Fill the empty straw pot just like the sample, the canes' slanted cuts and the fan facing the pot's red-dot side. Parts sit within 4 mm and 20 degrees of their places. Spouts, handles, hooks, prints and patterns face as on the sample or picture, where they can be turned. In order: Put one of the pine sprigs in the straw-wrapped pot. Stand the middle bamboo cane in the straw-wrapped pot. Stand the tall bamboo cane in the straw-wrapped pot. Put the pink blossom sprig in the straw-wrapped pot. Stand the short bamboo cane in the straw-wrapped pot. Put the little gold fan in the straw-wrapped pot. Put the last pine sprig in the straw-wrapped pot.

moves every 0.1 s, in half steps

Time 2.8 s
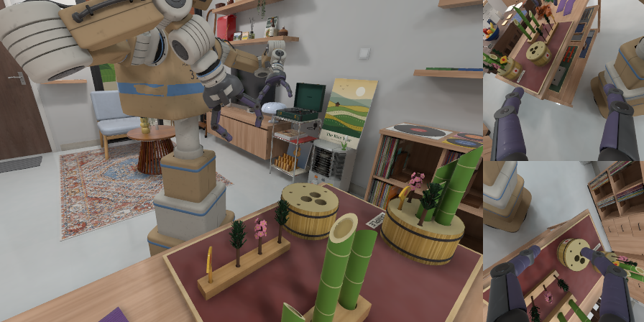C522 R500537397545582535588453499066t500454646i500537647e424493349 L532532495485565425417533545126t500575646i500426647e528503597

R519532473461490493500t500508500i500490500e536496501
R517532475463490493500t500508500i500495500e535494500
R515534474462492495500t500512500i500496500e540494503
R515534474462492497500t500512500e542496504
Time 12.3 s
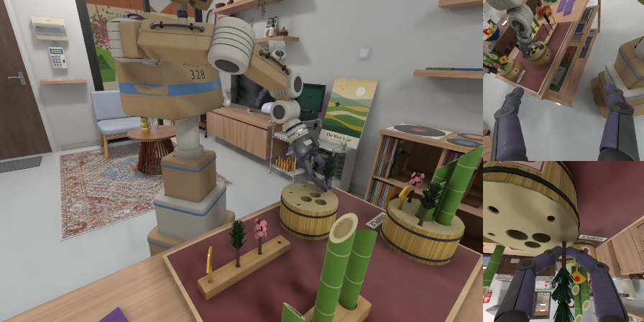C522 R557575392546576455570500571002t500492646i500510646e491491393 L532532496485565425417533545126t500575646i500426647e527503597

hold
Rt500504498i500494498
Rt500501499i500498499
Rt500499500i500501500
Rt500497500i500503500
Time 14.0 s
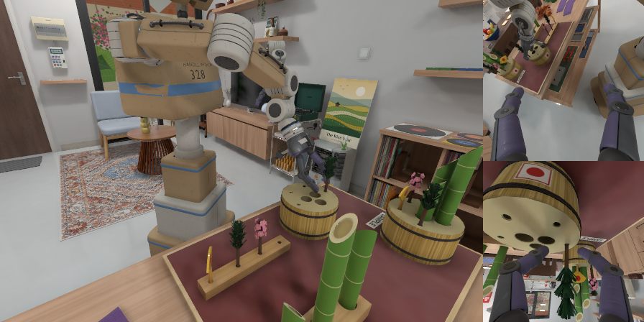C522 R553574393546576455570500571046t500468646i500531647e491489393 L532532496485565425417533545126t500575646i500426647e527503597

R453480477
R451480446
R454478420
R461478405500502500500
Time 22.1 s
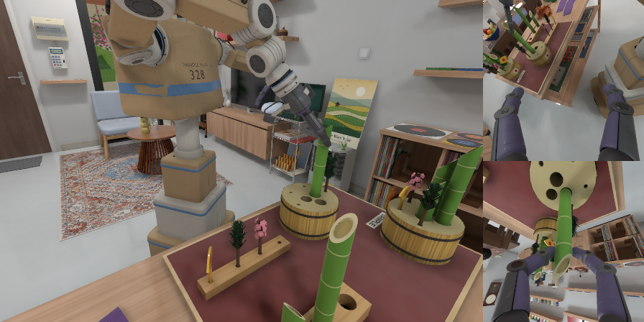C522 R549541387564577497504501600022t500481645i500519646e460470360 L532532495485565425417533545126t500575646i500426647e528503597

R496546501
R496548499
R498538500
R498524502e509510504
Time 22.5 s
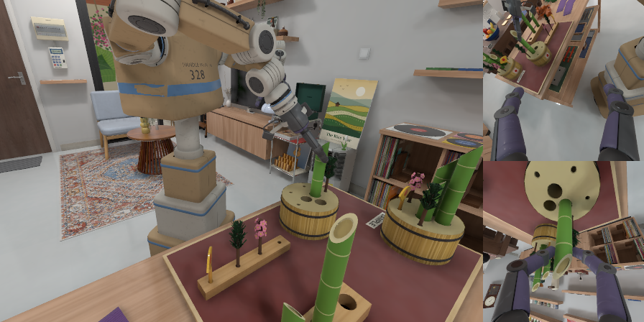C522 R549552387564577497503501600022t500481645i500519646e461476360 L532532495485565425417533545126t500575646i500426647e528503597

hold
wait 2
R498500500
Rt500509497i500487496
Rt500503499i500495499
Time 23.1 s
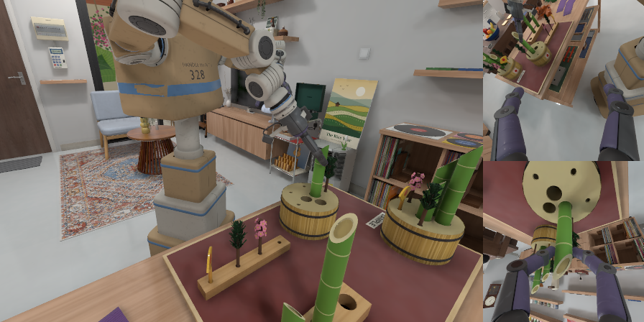C522 R549553387564577497503501600023t500480645i500519646e462476360 L532532495485565425417533545126t500575646i500426647e528503597

Rt500499500i500501500
Rt500497500i500503500
Rt500495500i500505500
Rt500489500i500511500
Rt500492500i500509500
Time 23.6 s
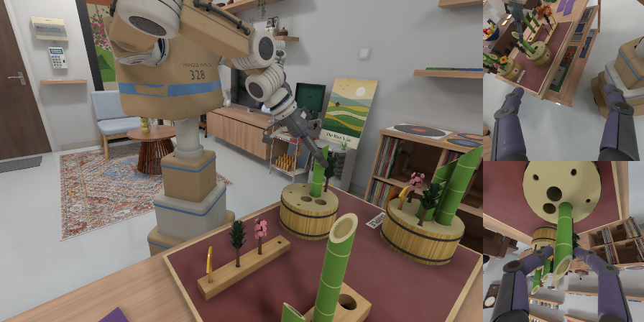C522 R549553387564577497503501600031t500476645i500523646e462476360 L532532495485565425417533545126t500575646i500426647e528503597

hold
hold
hold
R494496499
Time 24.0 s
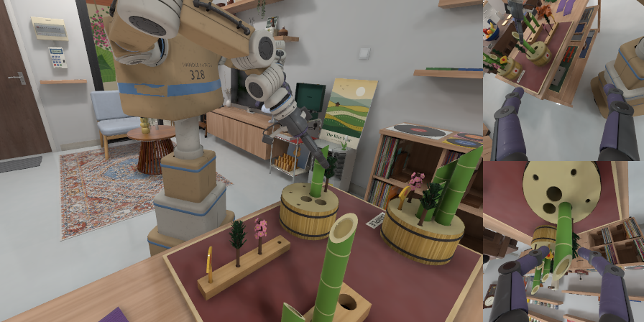C522 R549553387564577497503501600045t500469645i500531646e462476360 L532532495485565425417533545126t500575646i500426647e528503597

R481492494
R468488486
R456484463
R451484438
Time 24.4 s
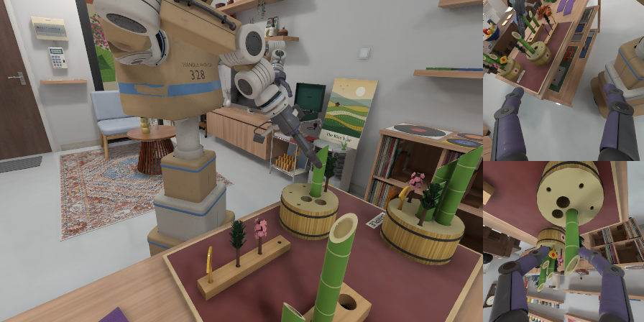C522 R542551381564577497503501600045t500469645i500531646e455475357 L532532496485565425417533545126t500575646i500426647e528503597

R453486416500498500500
R461486403
R468486400e438508482
R472488401500498500500e449506488
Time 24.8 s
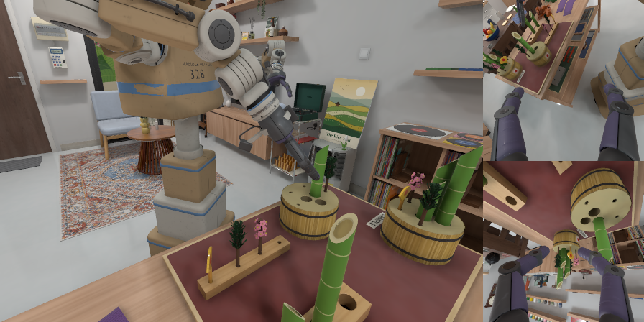C522 R534548360564577498502501600046t500469645i500531646e438477351 L532532495485565425417533545126t500575646i500426647e527503597

R472488401e461506493
R470488399500498500500e468504496
R472486401
R472486401
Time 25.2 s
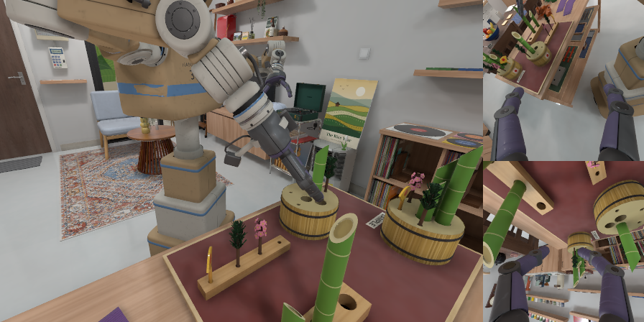C522 R528546337564577499501500600046t500469645i500531646e430479349 L532532495485565425417533545126t500575646i500426647e528503597

R474486400500500500500
R474488400500498500500
R478490410
R484490424
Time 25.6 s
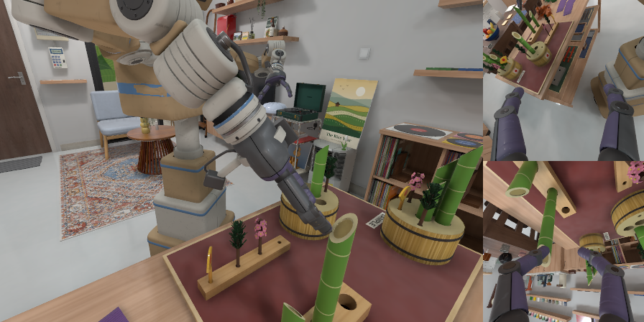C522 R523545316564577501499500600046t500469645i500531646e432479349 L532532495485565425417533545126t500575646i500426647e528503597

R492494444
R498496465
R499498484
hold
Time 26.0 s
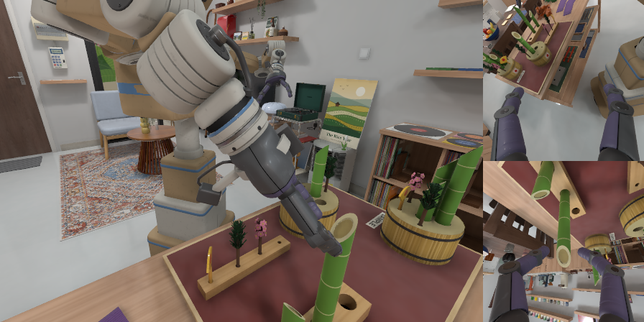C522 R523545309564577501499500600046t500469645i500531646e438479350 L532532495485565425417533545126t500575646i500426647e528503597

hold
hold
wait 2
R499496504
R499496506
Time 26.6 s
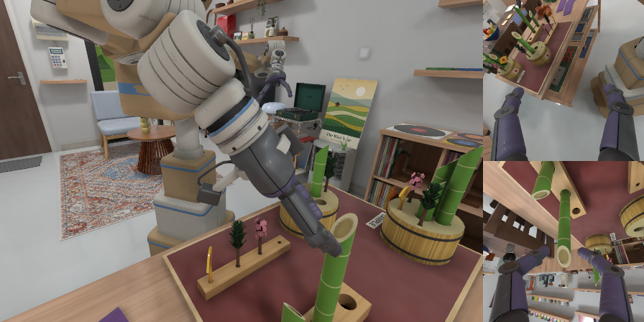C522 R523545309564577500500500600046t500469645i500531646e438479350 L532532495485565425417533545126t500575646i500426647e528503597

hold
hold
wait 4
R511502504t500504501i500496501
R524510502
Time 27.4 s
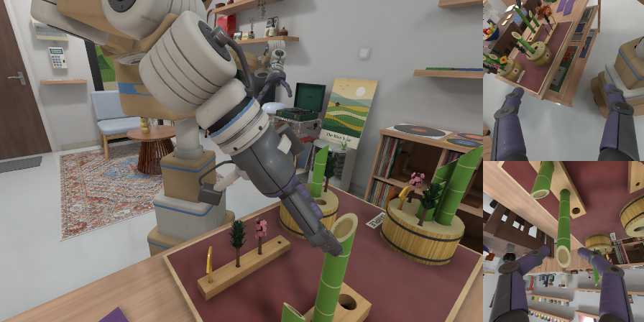C522 R524545310564577500500500600044t500470646i500531646e439480350 L532532495485565425417533545126t500575646i500426647e528503597

R526514503t500504500i500496500
R522510502t500505500i500495500
R512504502t500505500i500494500
Rt500505500i500495500
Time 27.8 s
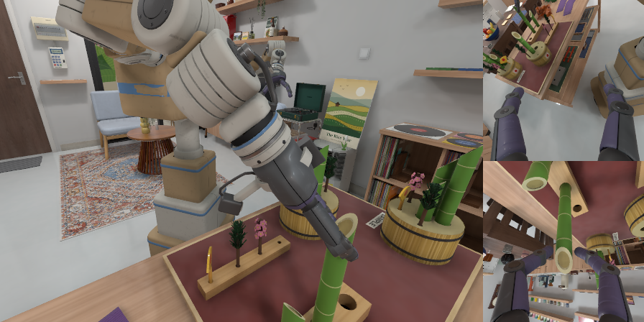C522 R529548309564577500500500600032t500476646i500525647e445482352 L532532495485565425417533545126t500575646i500426647e528503597

Rt500505500i500495500
Rt500505500i500495500
Rt500505500i500495500
Rt500503499i500494498
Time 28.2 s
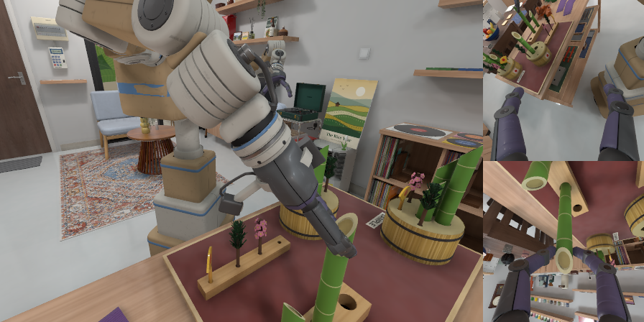C522 R529548309564577500500500600024t500481647i500521647e445482352 L532532495485565425417533545126t500575646i500426647e527503597

Rt500508497i500487495
R497494504t500512495i500480492
R497476504500502500500t500513494
R497456504500506500500t500514494i500480492
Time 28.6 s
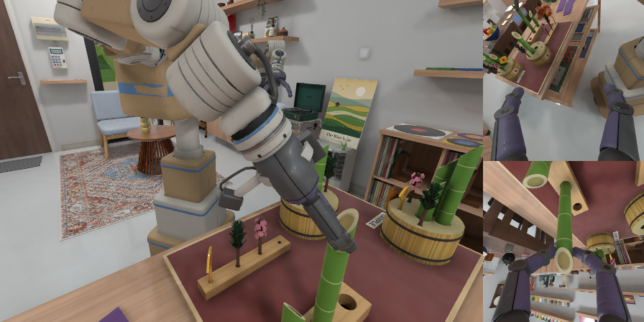C522 R529545309564577500501500600021t500482646i500520646e444481352 L532532495485565425417533545126t500575646i500426647e528503597

R499440508500514500500
R501430514500522500500t500513495
R506434532500530500500
R511444551500534500500
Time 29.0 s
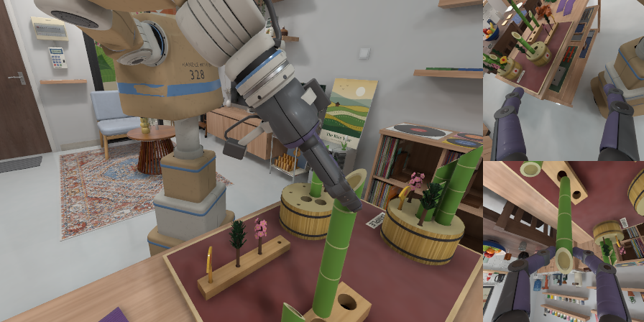C522 R530534312564577490516500599021t500482646i500520646e439475351 L532532495485565425417533545126t500575646i500426647e527503597

R515456564500536500500
R515468570500536502500
R519478575500536500500
R520482577500536500500
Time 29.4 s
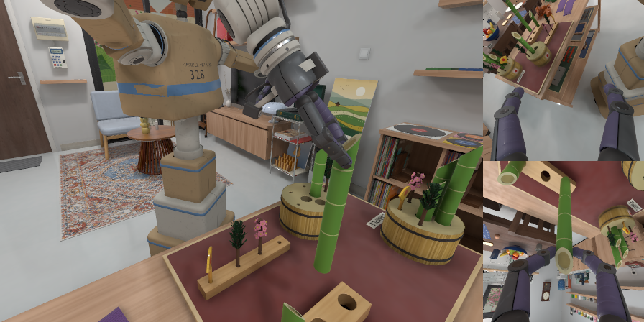C522 R534527328557576471545500589021t500482646i500520646e438471352 L532532495485565425417533545126t500575646i500426647e528503597

R519486575500536500500e559468523
R520486577500538500500
R520486577502538500500
R520488577502538500500e591464558
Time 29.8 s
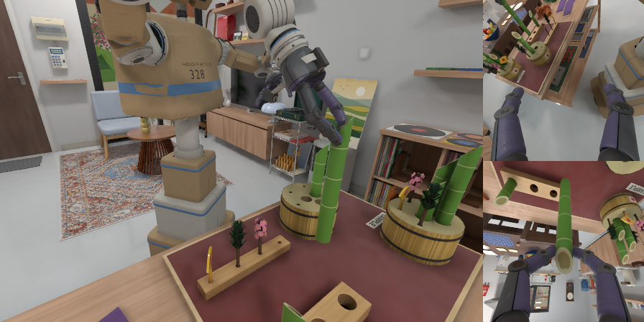C522 R538524344547577456568500573021t500482646i500520646e453464358 L532532495485565425417533545126t500575646i500426647e527503597

R521490575500536500500e592454574
R521490575500538500500e593454591
R521490573502538500500e589460602
R523490573502536500500e583470611
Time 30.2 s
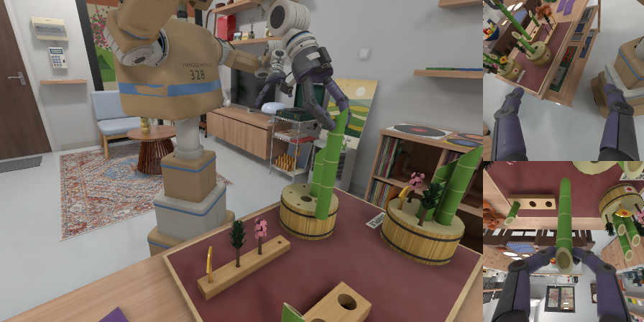C522 R542523358535577446584500554021t500482646i500520646e471454377 L532532495485565425417533545126t500575646i500426647e528503597

R523492572500532500500e571484609
R520498569500526500500e556494602
R513504551500514500500e535502572
R506508532e521506541
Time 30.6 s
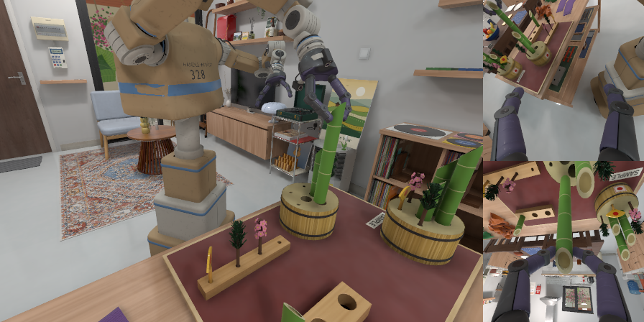C522 R547523373524577440593500538021t500482646i500520646e483452397 L532532496485565425417533545126t500575646i500426647e528503597

Re511506518
hold
R496498499
hold
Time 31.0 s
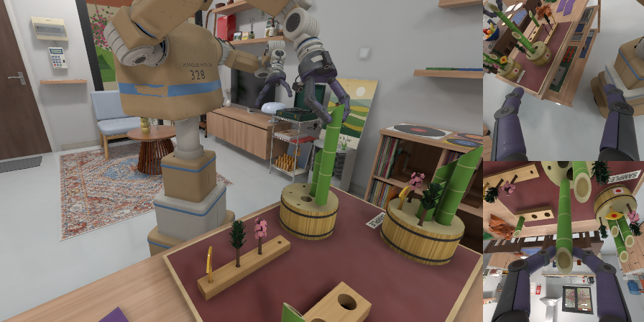C522 R547524374524577440593500538021t500482646i500520646e484452399 L532532495485565425417533545126t500575646i500426647e528503597

hold
hold
hold
hold
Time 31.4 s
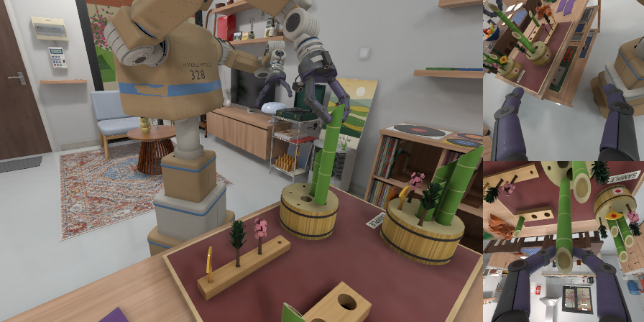C522 R547524374524577440593500538021t500482646i500520646e484452399 L532532496485565425417533545126t500575646i500426647e528503597

R494498497
R493498495
R495498495
hold
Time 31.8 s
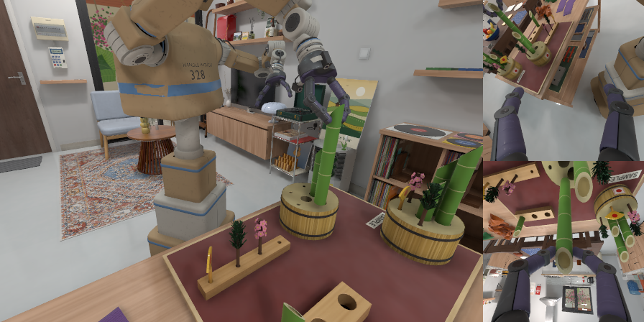C522 R547524373524577441593500538021t500482646i500520646e484452398 L532532496485565425417533545126t500575646i500426647e528503597

hold
hold
hold
hold
hold
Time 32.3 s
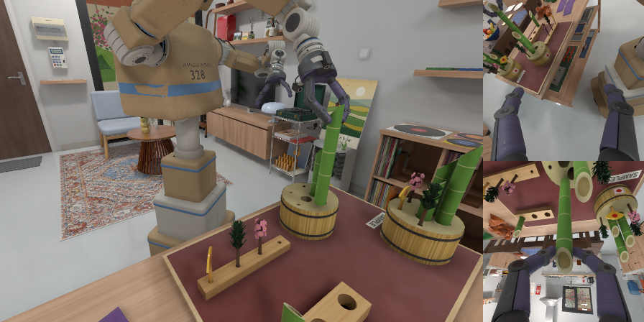C522 R547524373524577440593500538021t500482646i500520646e484452398 L532532496485565425417533545126t500575646i500426647e528503597

R502498511e507500518
R506498523500500498500e510496532
R507500526
R506504522
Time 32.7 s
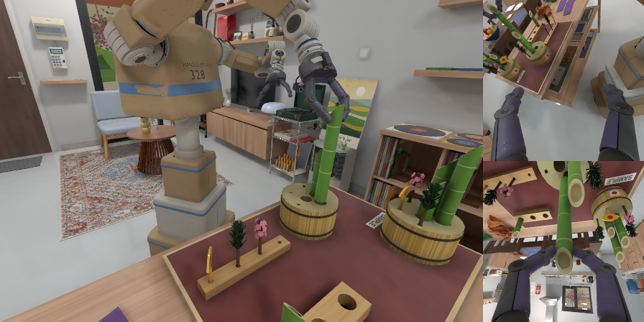C522 R549524377525576440593500538021t500482646i500520646e485451403 L532532496485565425417533545126t500575646i500426647e528503597

R502512513
R499520504
R496532499
R496540497
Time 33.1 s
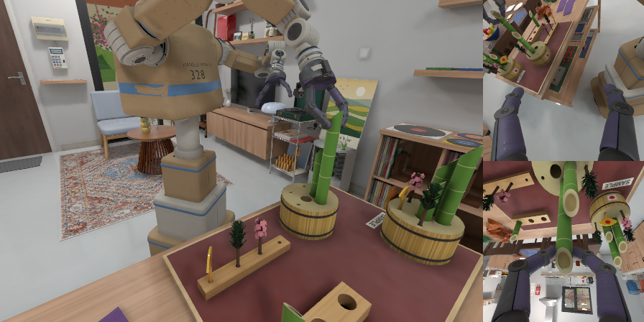C522 R550529379524577441593500538021t500482646i500520646e487454404 L532532496485565425417533545126t500575646i500426647e528503597

R496542497
R496540499
R496532499
R496518499
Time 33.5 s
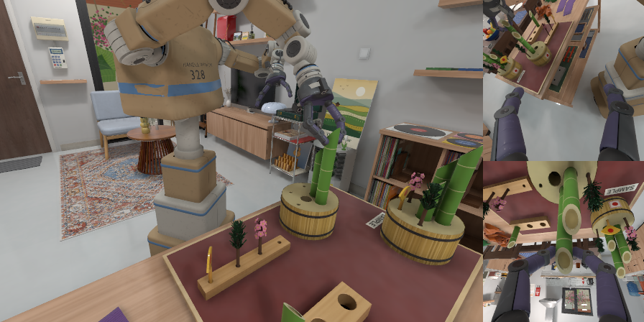C522 R550538379524577441593500538021t500482646i500520646e489460403 L532532496485565425417533545126t500575646i500426647e528503597

R496506499
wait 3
Rt500507498i500489497
Rt500501500i500499500
Rt500498500i500502500
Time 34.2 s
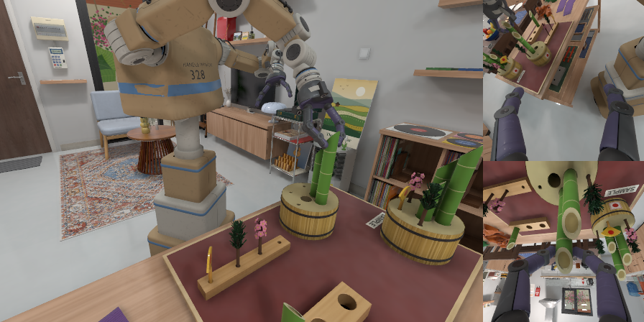C522 R550539379525577441593500538024t500481646i500521647e489460403 L532532496485565425417533545126t500575646i500426647e528503597

Rt500496500i500504500
Rt500492499i500506499
Rt500493500
Rt500496500i500503500
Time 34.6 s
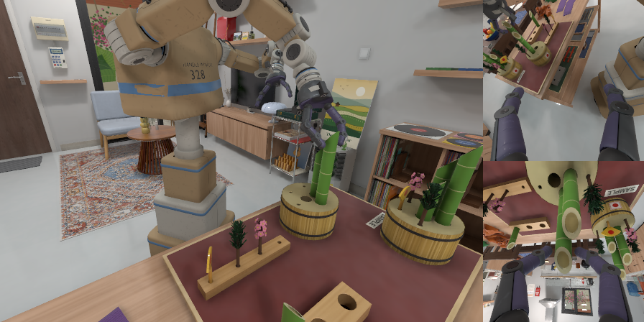C522 R550539379525577441593500538037t500473646i500526646e489460403 L532532496485565425417533545126t500575646i500426647e528503597

hold
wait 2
R491494506
R485486517
R471484523
